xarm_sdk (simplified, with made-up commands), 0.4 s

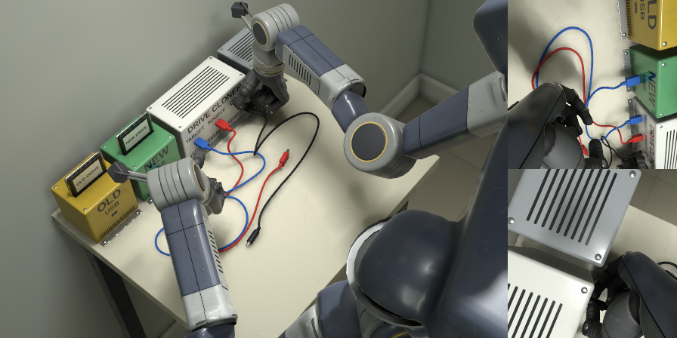R 643 -119 32, 30 62 -72, -6 -75 -66, 0, tips 15 36 106, 19 55 108, 6 45 63, -10 43 56, -22 41 51. L 550 78 120, 46 -84 -30, 6 -31 95, 10, tips 18 -29 106, 18 -65 108, 6 -43 74, -10 -41 66, -22 -39 60. Base. Camera -90 576 1112, 45 -43 -78, -76 -65 -7
right.set_servo_cartesian([643.1, -119.5, 32.1, -137.5, -10.7, -14.1])
right.set_gripper_position(0)
right.move_thumb(15.1, 35.9, 105.6)
right.move_index(18.6, 55.3, 108.1)
right.move_middle(6.4, 45.2, 63.1)
right.move_ring(-9.8, 43.1, 55.6)
right.move_little(-22.0, 41.5, 50.6)
left.set_servo_cartesian([550.4, 77.6, 119.7, 107.7, -5.6, 26.9])
left.set_gripper_position(90)
left.move_thumb(17.7, -28.7, 106.1)
left.move_index(17.9, -64.7, 107.7)
left.move_middle(6.3, -43.1, 74.1)
left.move_ring(-10.3, -40.5, 65.6)
left.move_little(-21.6, -38.9, 59.8)
base.move(0.0, 0.0, 0.0)

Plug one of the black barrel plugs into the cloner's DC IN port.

right.set_servo_cartesian([655.6, -120.5, 32.5, -137.3, -11.0, -14.3])
right.move_thumb(21.4, 57.3, 92.0)
right.move_index(23.6, 34.3, 91.9)
right.move_middle(6.4, 45.2, 63.3)
right.move_ring(-9.9, 43.3, 55.4)
right.move_little(-21.7, 41.5, 50.5)
left.set_servo_cartesian([551.9, 77.4, 118.8, 107.8, -5.5, 26.9])
left.set_gripper_position(91)
left.move_thumb(17.7, -28.5, 106.1)
left.move_index(17.9, -64.7, 107.6)
left.move_middle(6.2, -43.2, 74.1)
left.move_ring(-10.3, -40.4, 65.6)
left.move_little(-20.9, -39.5, 59.4)
base.move(0.1, -0.2, 0.0)
